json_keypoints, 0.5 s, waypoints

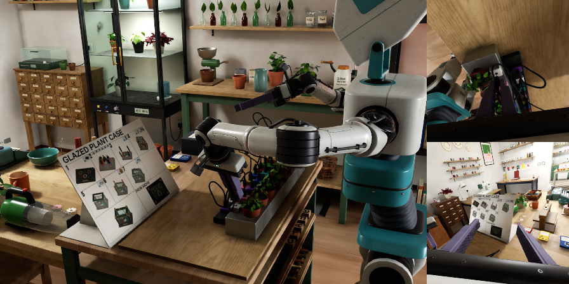R 524 -46 306, 74 62 -25, 54 -78 -32, 90. L 411 271 131, -9 -47 -88, 98 -20 0, 12. Base. Camera -57 1386 721, 41 -85 -33, -90 -43 -3
{"right": {"points": [434.5, -120.4, 335.8, 493.9, -3.1, 323.3, 553.6, -88.9, 288.2]}, "left": {"points": [422.5, 326.7, 236.2, 426.7, 267.4, 130.8, 395.8, 273.7, 130.7]}, "base": [0.0, 0.0, 0.000]}

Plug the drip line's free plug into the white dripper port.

{"right": {"points": [434.4, -120.2, 335.7, 494.0, -3.0, 323.2, 553.6, -89.0, 288.3]}, "left": {"points": [422.0, 326.9, 225.1, 420.6, 268.7, 119.7, 401.0, 272.7, 119.6]}}
